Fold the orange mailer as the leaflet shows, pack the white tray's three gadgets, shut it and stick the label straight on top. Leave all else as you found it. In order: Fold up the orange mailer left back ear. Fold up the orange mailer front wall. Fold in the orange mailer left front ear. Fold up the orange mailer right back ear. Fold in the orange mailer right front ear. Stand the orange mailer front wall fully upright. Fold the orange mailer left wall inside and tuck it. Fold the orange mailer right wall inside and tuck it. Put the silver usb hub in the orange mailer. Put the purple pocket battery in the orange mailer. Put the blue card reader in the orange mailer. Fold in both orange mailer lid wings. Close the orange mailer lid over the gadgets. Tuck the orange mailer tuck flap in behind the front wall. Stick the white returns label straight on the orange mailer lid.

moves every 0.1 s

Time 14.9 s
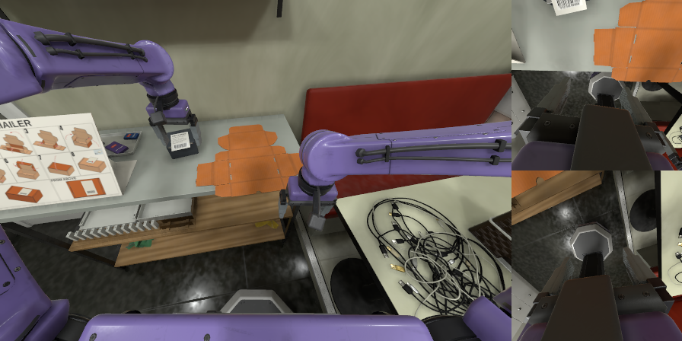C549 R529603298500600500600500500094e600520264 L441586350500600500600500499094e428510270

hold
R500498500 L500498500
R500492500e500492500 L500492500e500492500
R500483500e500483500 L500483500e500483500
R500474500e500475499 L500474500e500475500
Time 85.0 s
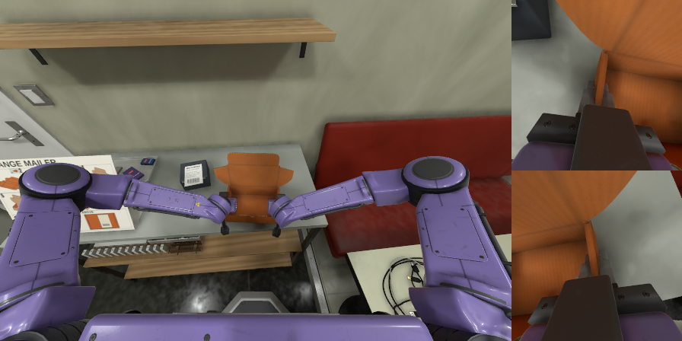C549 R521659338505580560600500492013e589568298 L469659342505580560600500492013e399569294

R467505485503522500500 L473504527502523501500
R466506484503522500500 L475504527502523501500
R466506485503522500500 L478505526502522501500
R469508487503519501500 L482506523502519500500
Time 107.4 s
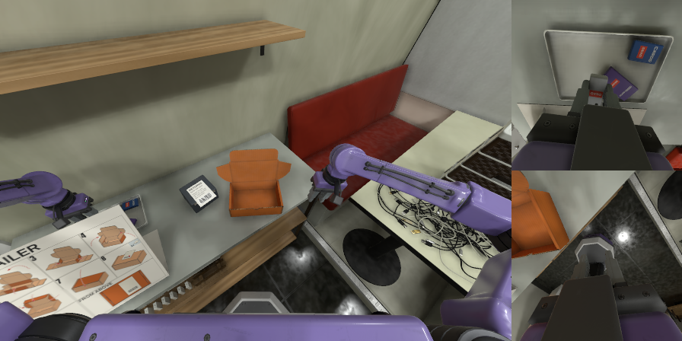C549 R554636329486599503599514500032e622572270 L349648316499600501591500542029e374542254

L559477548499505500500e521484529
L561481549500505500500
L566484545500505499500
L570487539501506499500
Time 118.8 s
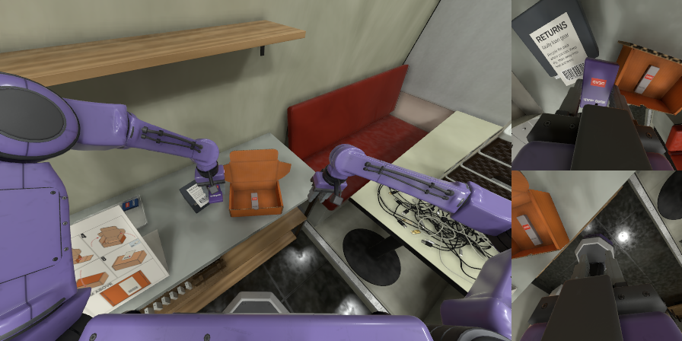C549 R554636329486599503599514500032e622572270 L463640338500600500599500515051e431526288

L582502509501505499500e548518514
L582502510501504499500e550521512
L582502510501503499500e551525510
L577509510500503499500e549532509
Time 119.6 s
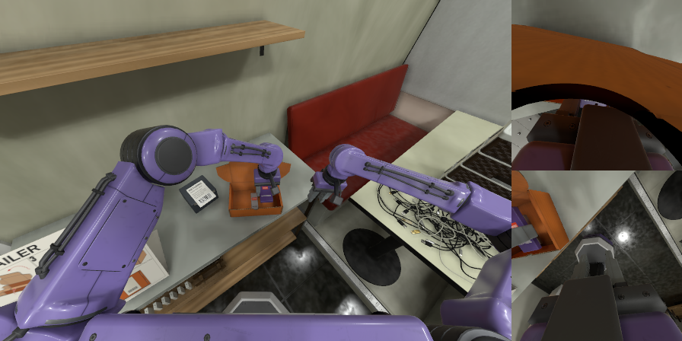C549 R554636329486599503599514500032e621572270 L510651344500600499600500506051e460549297

L503551503e503543510
L499537502e503529505
Le502516503
L498508501
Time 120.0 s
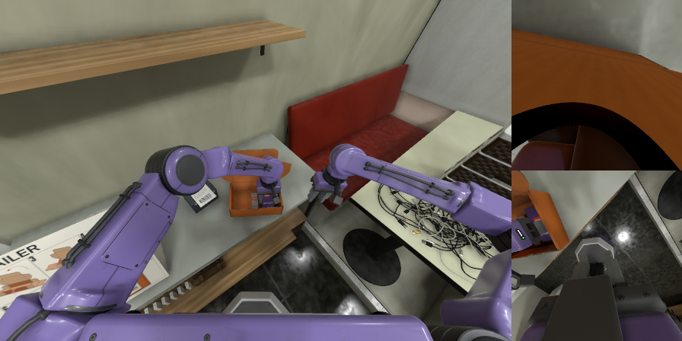C549 R554636329486599503599514500032e622572269 L512665344501600500600499506051e461561299

hold
hold
hold
hold
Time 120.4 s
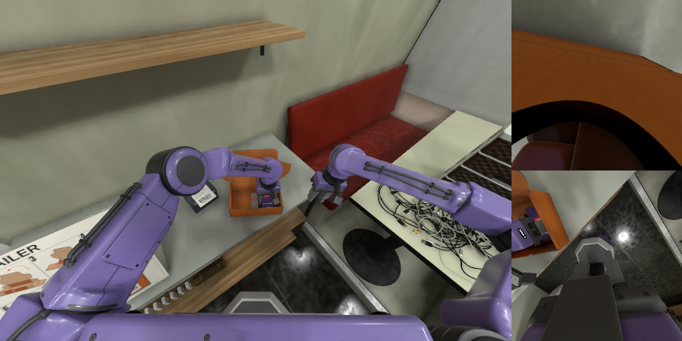C549 R554636329486599503599514500032e622572269 L511666345501600500600499507051e461561299

L500499500
L500500500500500500510
L500500500500500500507
L499486499
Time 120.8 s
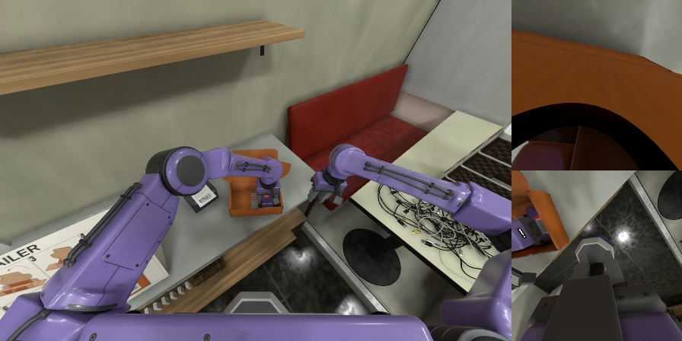C549 R554636329486599503599514500032e622572270 L511666345501600500600499507059e461561299

L498459498
L489442497
L473442495500501501500
L454457492500502501500e460454493
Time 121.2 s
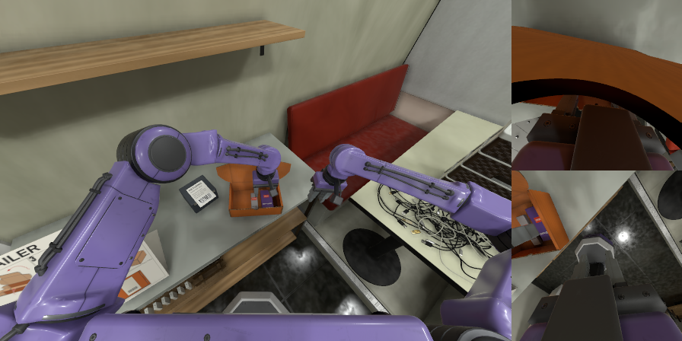C549 R554636329486599503599514500032e621572270 L506649344500600501600500506058e456548297

L436472492499503500500
L425484491499503500500
L419489491499503500500
L418490489499503501500e440478486
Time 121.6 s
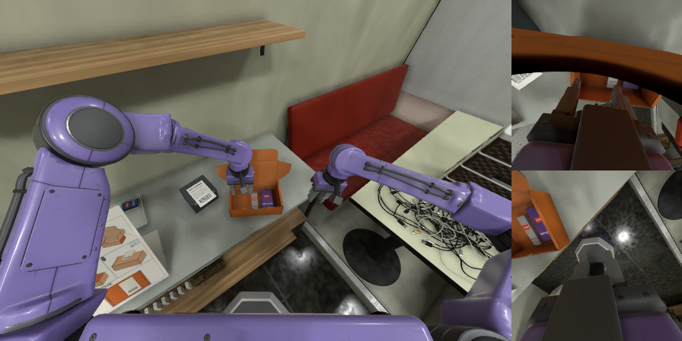C549 R554636329486599503599514500032e622572269 L482643341501600501600499503058e439535294

L418489489499503501500
L418490491499507501500
L418492495499514500500
L418494499499523500500e435504477
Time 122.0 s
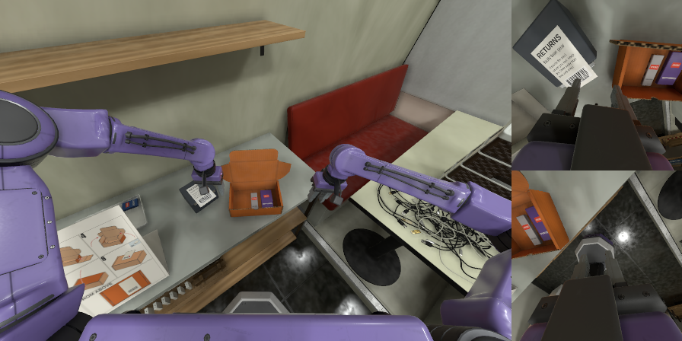C549 R554636329486599503599514500032e622572270 L454639339501600501600499492058e418530288

L417495503499531501500e434513476
L417496506500534501500e438519475
L417498509500534501500e445523475
L417500510500531501500e453525476
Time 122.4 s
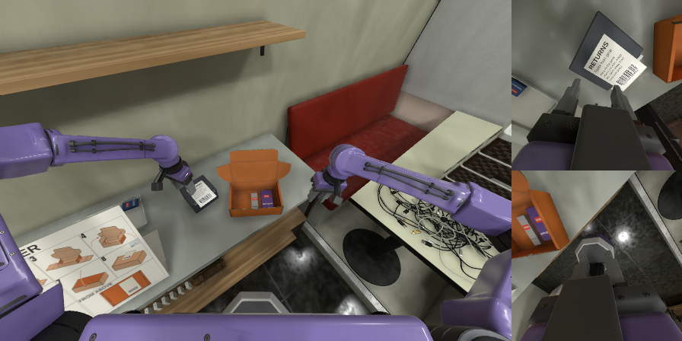C549 R554636329486599503599514500032e622572270 L427638341501600501589499455058e396535280

L417501512500529502500e460527478
L417502512500528502500e466527480
L417502513500528501500e472528484
L418507507500527501500e475528485
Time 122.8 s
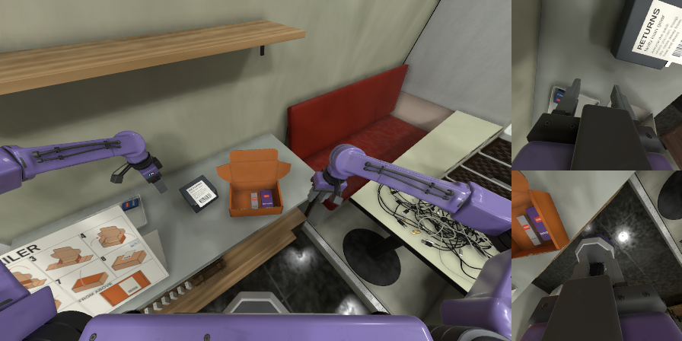C549 R554636329486599503599514500032e622572270 L399638346501600500570500428058e383545272

L420515497500525501500e477527483
L423524487500522501500e477530481
L426529482500521501500
L437535484500516501500
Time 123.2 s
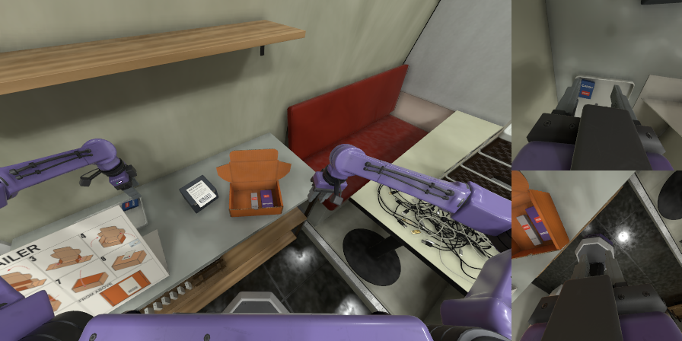C549 R554636329486599503599514500032e622572270 L374645342501600500548500412058e376554266

L457540491500510501500
L476539497
L491530501
L497519501
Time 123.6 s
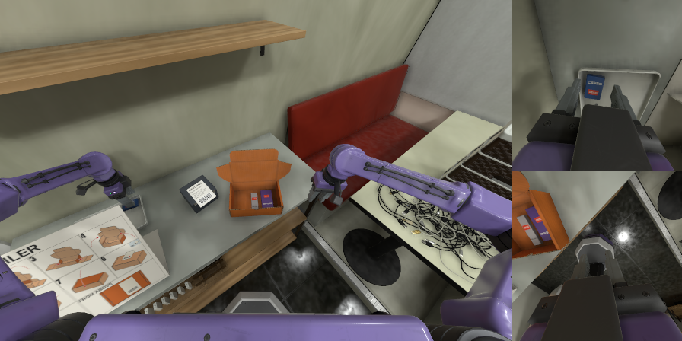C549 R554636329486599503599514500032e622572269 L365657341500600500543500410058e375561268

L499510500
hold
hold
L500501500
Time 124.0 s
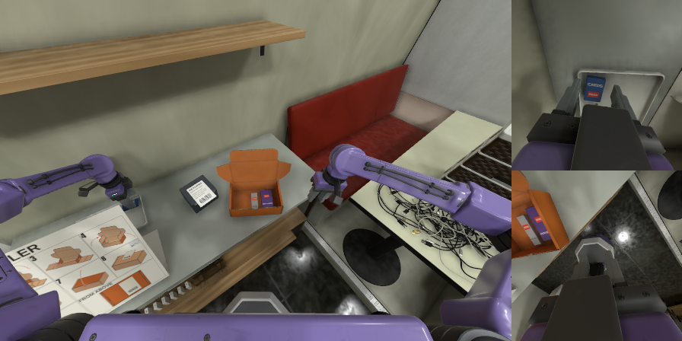C549 R554636329486599503599514500032e622572270 L365659341500600500543500410058e376562269

hold
hold
hold
L500500499500500500489
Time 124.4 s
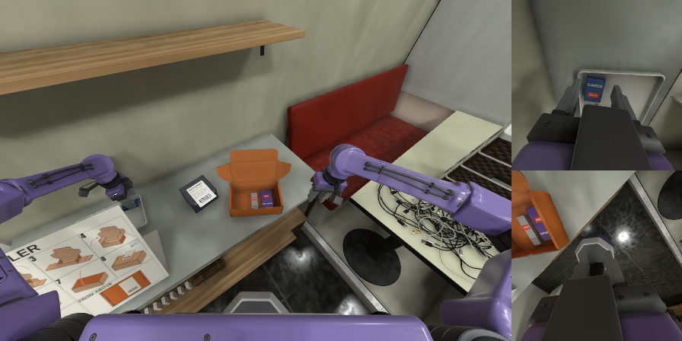C549 R554636329486599503599514500032e622572270 L365659341500600500543500410058e376562269

L499502499
L498504499
L498506499
L499507500
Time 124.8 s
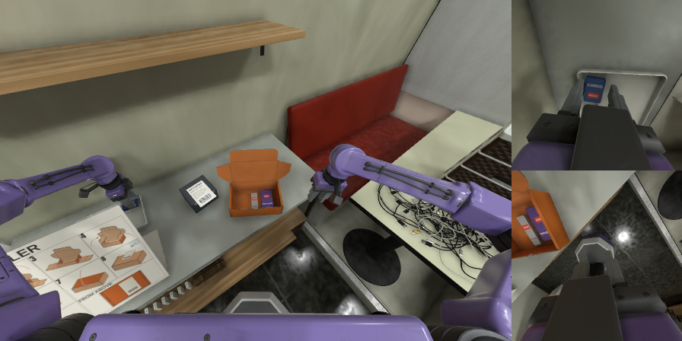C549 R554636329486599503599514500032e622572270 L364661341500600500543500410047e376562269

L500507500
L500507500
L500507500
L500507500
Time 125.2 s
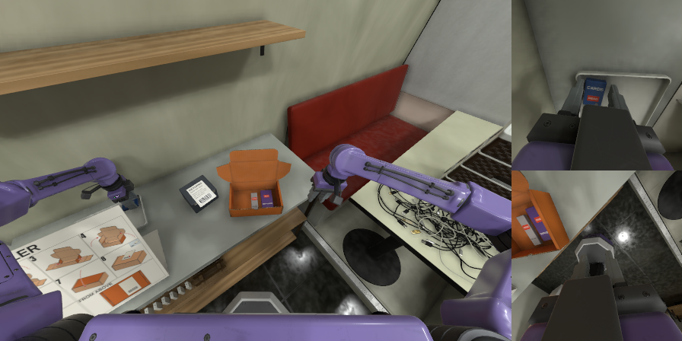C549 R554636329486599503599514500032e622572270 L364663341500600500543500410047e376563270

L500507500
L500508500
L500500500
L500500500
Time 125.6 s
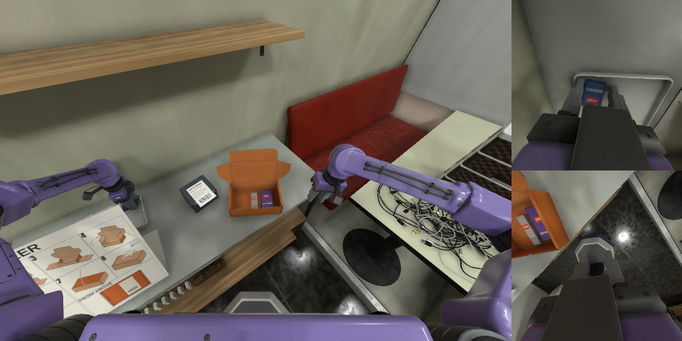C549 R554636329486599503599514500032e621572270 L364664341499600500543501410047e376564272

hold
hold
hold
hold
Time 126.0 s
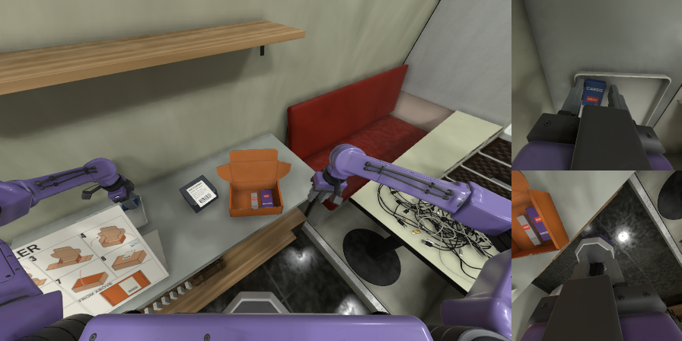C549 R554636329486599503599514500032e622572270 L364663341500600500543500410047e376564271

hold
L501500500
L503499500499499500500
hold
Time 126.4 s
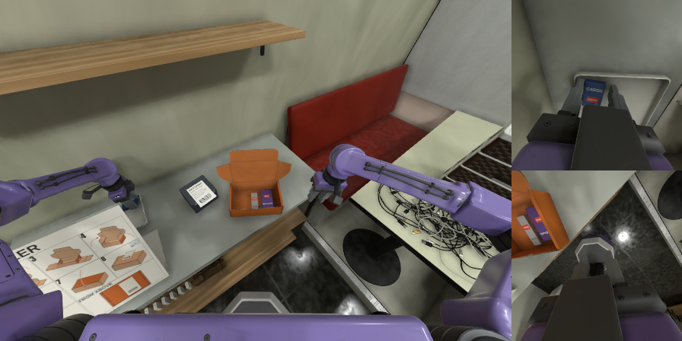C549 R554636329486599503599514500032e622572270 L365663341500600500543500410047e377563271

hold
L501502500
L500505500
L500507500
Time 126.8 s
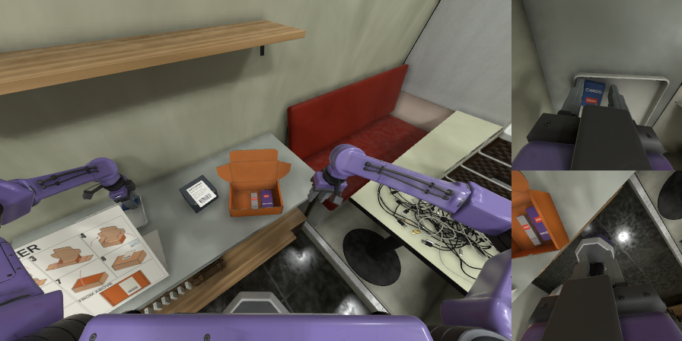C549 R554636329486599503599514500032e622572270 L365664341500600500544500410047e377563272

L500509499
L500500500
hold
hold
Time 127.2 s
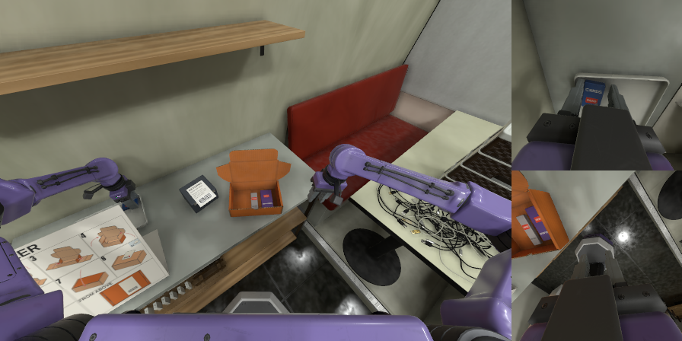C549 R554636329486599503599514500032e622572270 L365663341500600500544500410047e377563272

hold
L500500498
hold
hold
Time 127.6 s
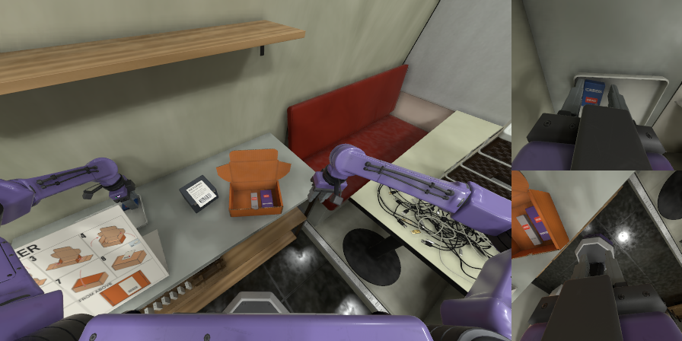C549 R554636329486599503599514500032e622572270 L365663341500600500544500410047e377563272

L500500500
L500498500
L500496498501501500500
L498495492
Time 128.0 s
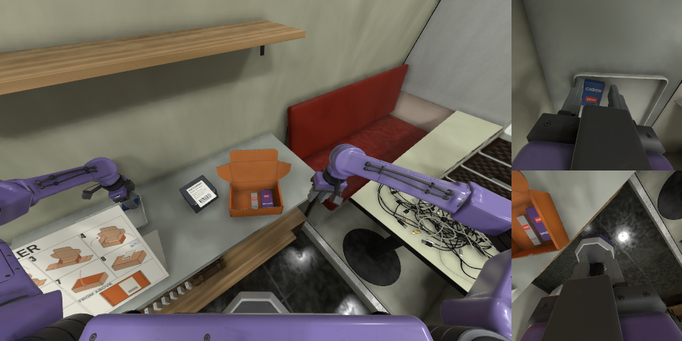C549 R554636329486599503599514500032e622572269 L365663340500600500543500410047e377563271

L495497487
L495501486
L496504490
L498504495
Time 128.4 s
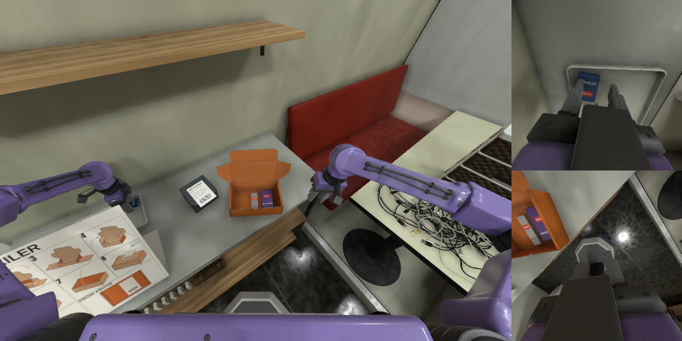C549 R554636329486599503599514500032e622572270 L364663337500600500543501410047e374562267

hold
hold
hold
hold
L500500501
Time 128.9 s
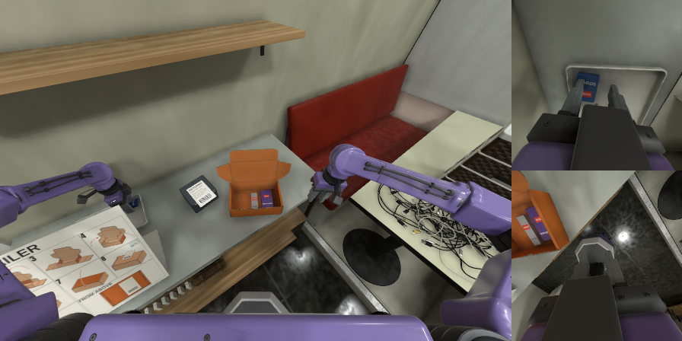C549 R554636329486599503599514500032e622572270 L363663336500600500543500410047e374562267

L500501502499499500500
L500502502
L500503501
L500503498
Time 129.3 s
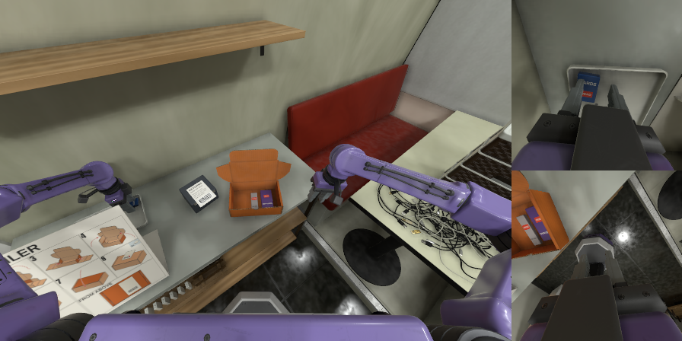C549 R554636329486599503599514500032e621572270 L363664337500600500544500410047e375563268

L502502495
L503502492
L504502490
L503502491
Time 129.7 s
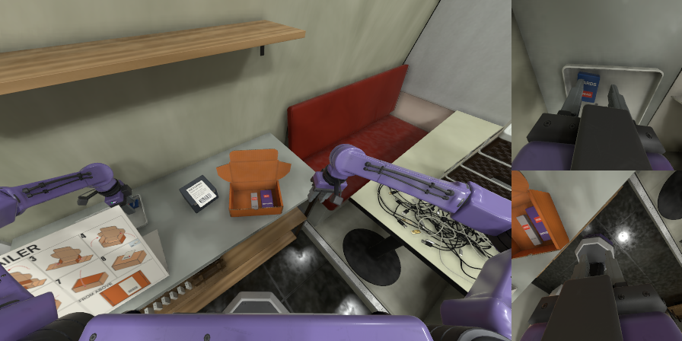C549 R554636329486599503599514500032e622572270 L365664335500600500544500410047e374562266

L502502494
hold
hold
L500499499500500499503
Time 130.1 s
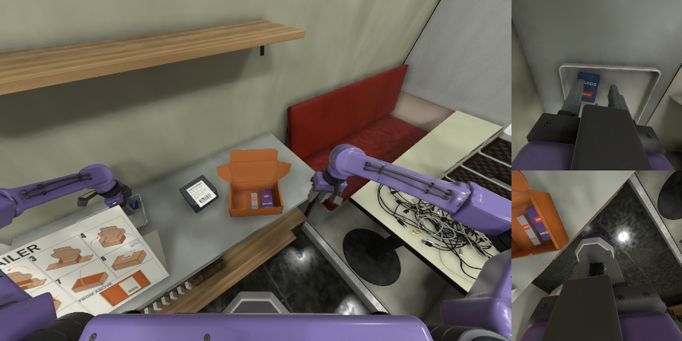C549 R554636329486599503599514500032e622572270 L365664334500600500544500410049e373562265

L500496500
L498495506
L496496511499500500500
L496498512
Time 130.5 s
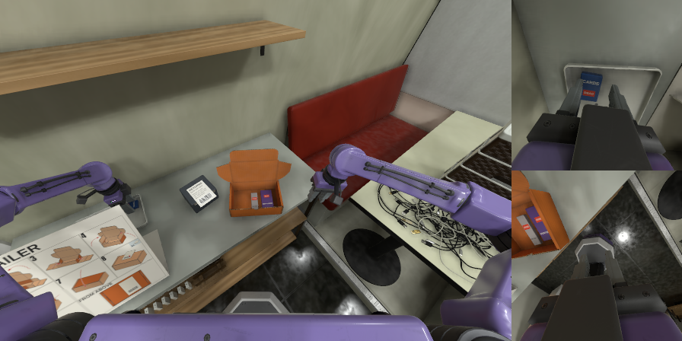C549 R554636329486599503599514500032e622572270 L364662336501600500544500410050e374562266

L497501509
L498501505
hold
hold
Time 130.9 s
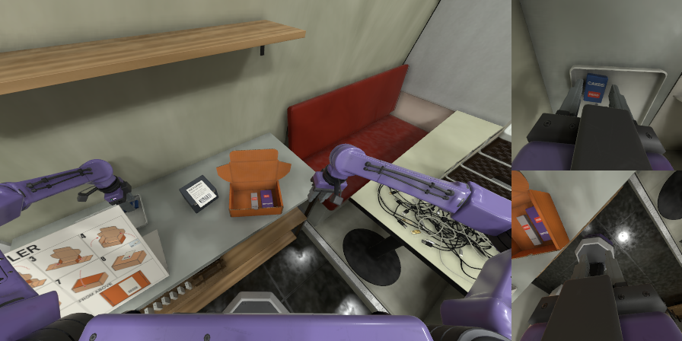C549 R554636329486599503599514500032e622572270 L363663338500600499544499410050e375562268

L500500500
hold
hold
L500501500
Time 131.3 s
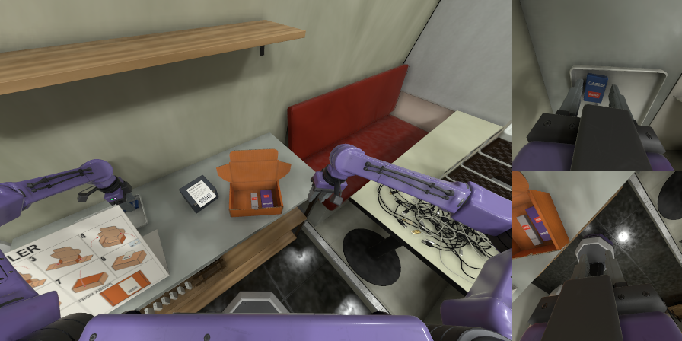C549 R554636329486599503599514500032e622572269 L363663338500600499544499410050e375562268

L500503500501499500500
L500505501
L500507501
L500507501
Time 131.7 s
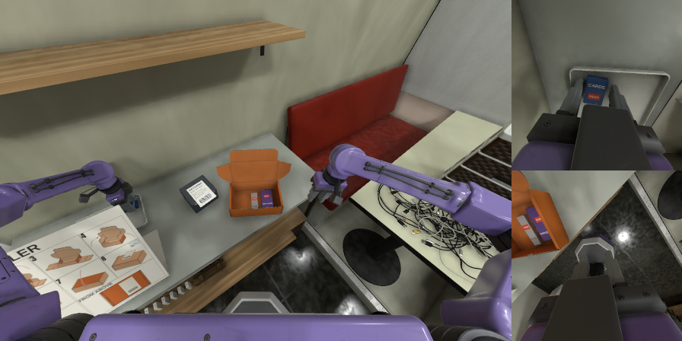C549 R554636329486599503599514500032e622572270 L364664338500600500545500410050e376563269

L500507500
L500506500
hold
hold
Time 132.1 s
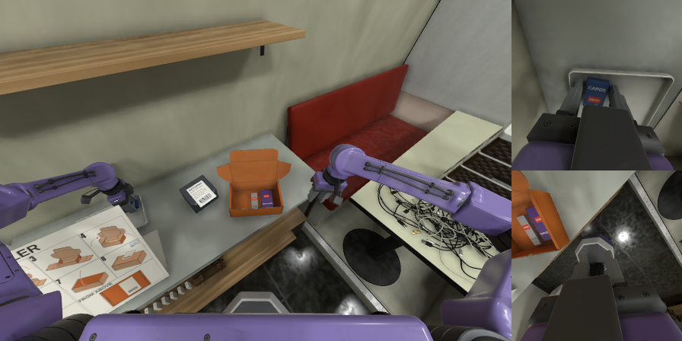C549 R554636329486599503599514500032e622572270 L363666338500600500545500410050e376564270

hold
L500500499500500500460
L500500499500500500460
L500500499500500500461
L500500500
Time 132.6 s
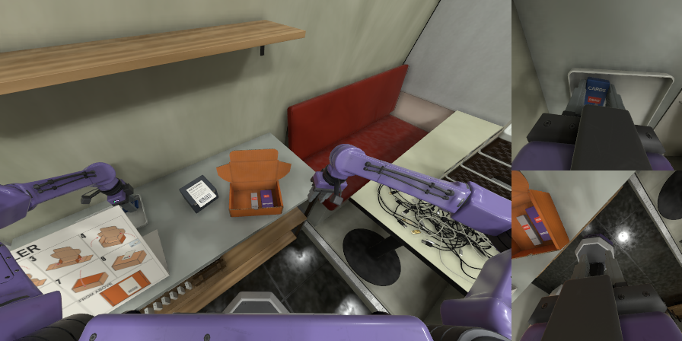C549 R554636329486599503599514500032e622572270 L363666338500600500544500410039e376564270

L500497500
L500484500
L503468500500500501500
L514454503500498501500
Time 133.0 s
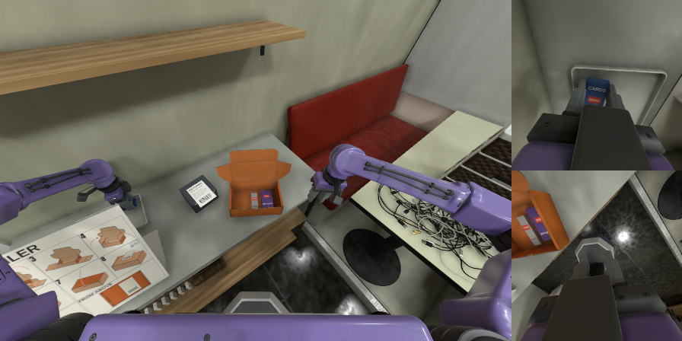C549 R554636329486599503599514500032e622572269 L364660338500600501545501410039e375562268

L530448506499494500500e499476490
L547451512499489500500e506474500
L560458516499485500500e513473509
L569467516499481500500
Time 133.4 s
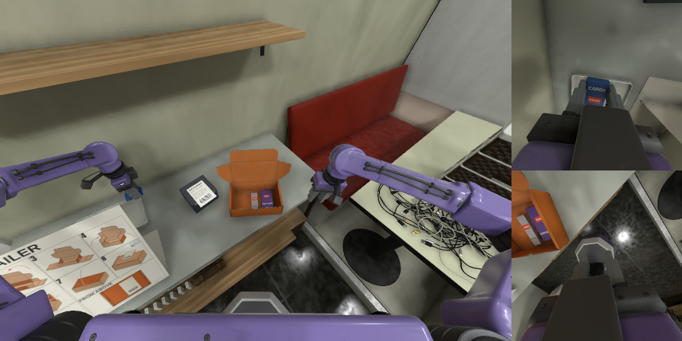C549 R554636329486599503599514500032e622572270 L380644342499600500556501417039e376553267

L572474512499479500500
L575483504500477500500
L577492495500475499500e527473517
L579497490500474499500e529475518
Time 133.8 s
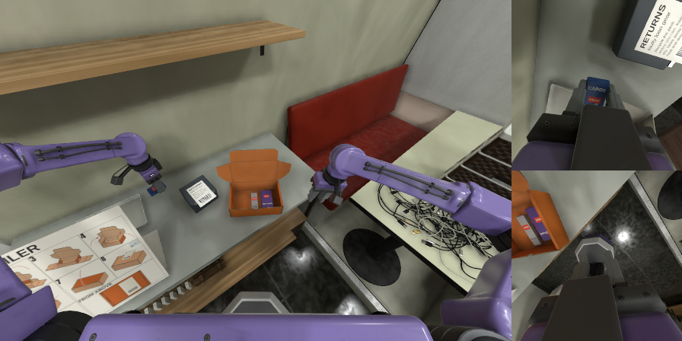C549 R554636329486599503599514500032e622572270 L405639344499600500577501436039e385542273

L580499488500473499500e534475519
L580499488500473499500e541475522
L580501489500471499500e547477523
L580502490500468499500e554479523
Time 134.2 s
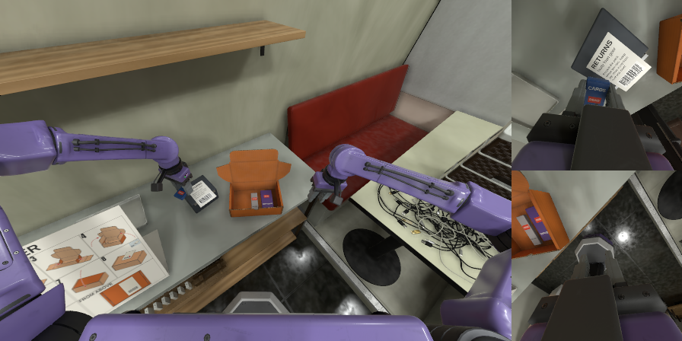C549 R554636329486599503599514500032e622572270 L432639340499600500593501464039e398534280

L580504492500466499500e560483523
L580505496500469499500e562490522
L580506501500475499500e562498522
L579506508500483500500e560507521
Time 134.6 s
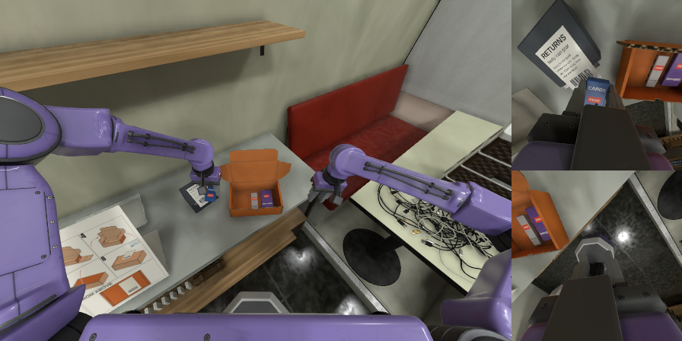C549 R554636329486599503599514500032e622572270 L459640339499600500600501498039e419529288

L578508514500489499500
L569520515500494499500
L557534514501496499500
L537549509501498499500
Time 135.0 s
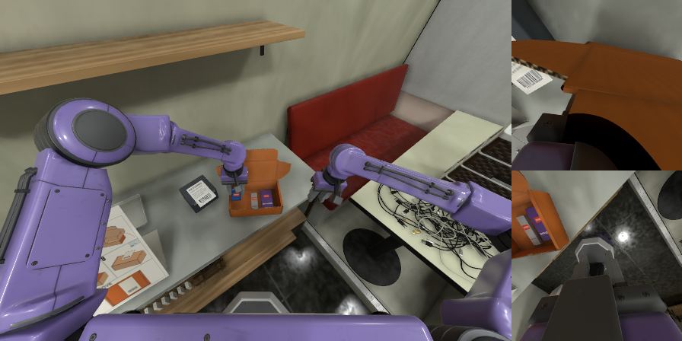C549 R554636329486599503599514500032e621572270 L481648344499600499600501507039e438536295

L520556506
L507553502e513538514
L502544501
L500528500
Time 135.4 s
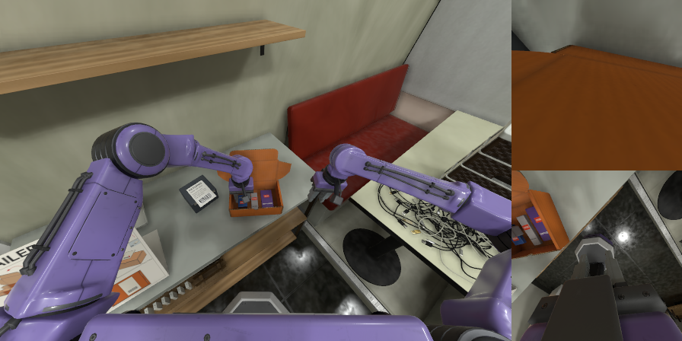C549 R554636329486599503599514500032e622572269 L484665344499600499600501507039e445549300

hold
hold
L500502500
hold
hold
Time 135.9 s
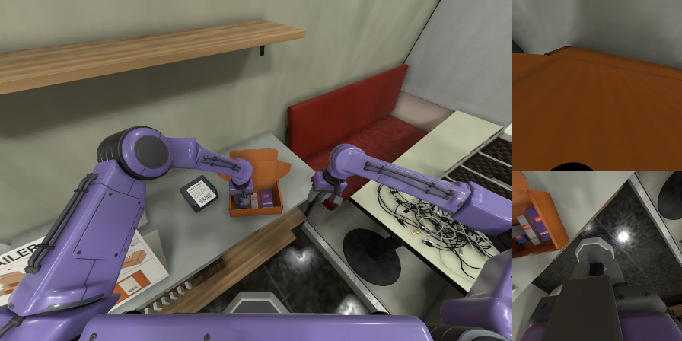C549 R554636329486599503599514500032e622572270 L484666345500600500600500507039e445551301

L500500500500500500500
hold
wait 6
R500500500500500500503 L500500500500500500510
L500500500500500500507
